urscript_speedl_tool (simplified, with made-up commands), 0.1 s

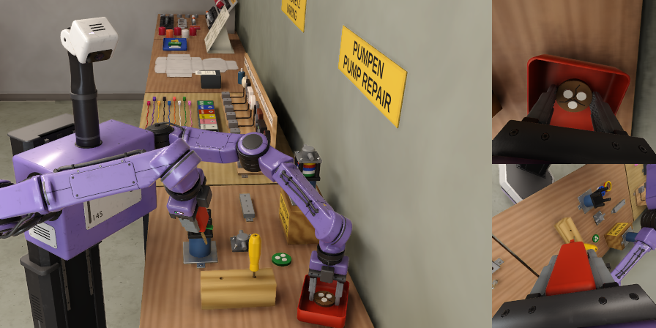R -85 593 999, 12 83 54, 20 -56 81, 46. L 240 921 1156, 0 100 0, 97 0 -24, 57. Base. Camera 938, 1 43 90, 100 -4 0

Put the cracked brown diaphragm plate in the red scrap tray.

right: speedl(in_tool([0.000, 0.000, 0.000, 0.00, 0.00, 0.00]), a=5)
right: rq_move(157)
left: speedl(in_tool([0.005, 0.003, 0.001, 0.00, 0.00, 0.00]), a=5)
left: rq_move(61)
set_base([0.000, 0.000, 0.00])
